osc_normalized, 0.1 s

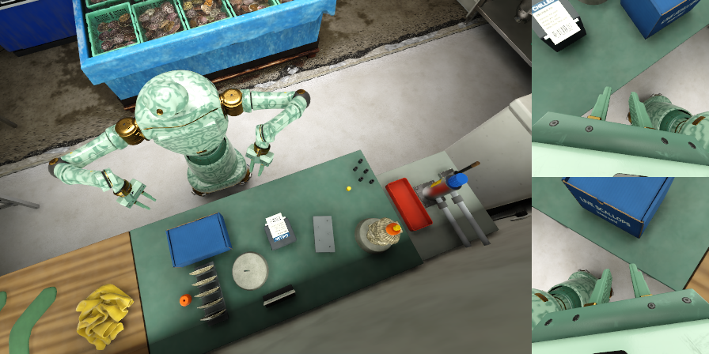R 453 -243 169, 34 34 -88, 70 -71 0, 32. L 456 244 171, 35 -36 -87, -71 -70 0, 32. Base. Camera 876 188 1225, -34 8 -94, 31 95 -3

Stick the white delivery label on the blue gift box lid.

[0.000, 0.000, 0.000, 0.000, 0.000, 0.000, 0.41, 0.082, 0.005, 0.002, -0.012, -0.067, 0.000, 0.23, 0.000, 0.000, 0.000]
